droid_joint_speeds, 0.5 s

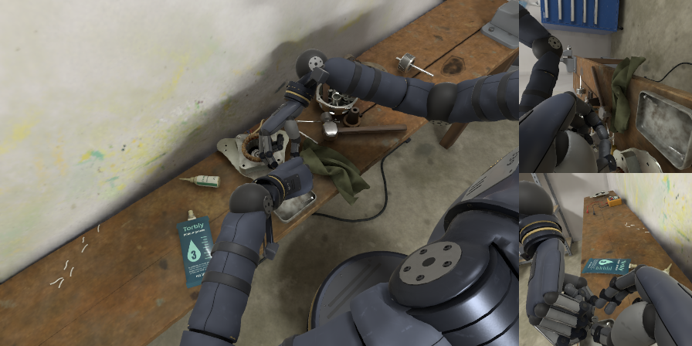R joints 39 7 -41 81 82 -81 -3, 436 96 130, -66 34 -67, 45 89 0, 18, tips 15 30 124, 24 64 126, 6 64 125, -10 40 66, -22 39 60. L joints 29 59 -54 124 81 -39 -89, 417 105 101, 60 -31 -74, 46 89 0, 0, tips 18 -40 106, 19 -54 108, 7 -45 65, -10 -42 57, -22 -41 52. Torso joints 628. Base. Camera 137 405 783, 41 -33 -85, -66 -75 -3

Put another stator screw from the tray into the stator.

[-0.05, 0.04, -0.07, 0.19, -0.17, 0.08, 0.05, 0.81, 0.000, 0.000, 0.000, 0.000, 0.000, 0.000, 0.000, 0.000, 0.000, 0.000, 0.000, 0.000, 0.000, 0.000, 0.000, 0.00, 0.00, 0.00, 0.00, 0.00, 0.00, 0.00, 1.00, 0.000, 0.000, 0.000, 0.001, 0.002, -0.001, 0.000, 0.000, 0.000, 0.000, 0.000, 0.000, 0.000, 0.000, 0.000, 0.000, 0.000, 0.000, 0.000]
